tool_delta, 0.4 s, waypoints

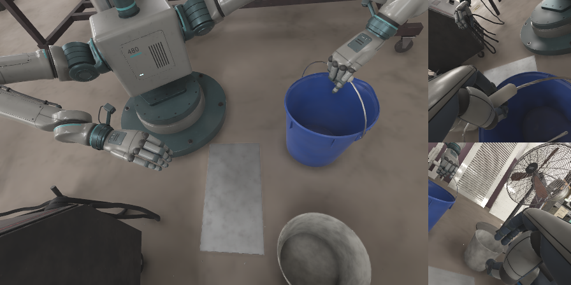R -206 470 285, 54 83 -9, 78 -54 -31, 36, tips 15 22 122, 21 73 123, 4 73 123, -12 74 120, -28 76 107. L 275 471 494, 3 100 6, 92 -5 39, 0, tips 15 -43 121, 21 -52 120, 4 -50 123, -12 -51 120, -28 -89 104. Camera 833, -13 83 55, 99 15 0

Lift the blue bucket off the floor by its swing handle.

R500500500500500500499t500500500i500501500m500500500r500500500 L507480481t505473485i498517492m501511495r500506499l500497499
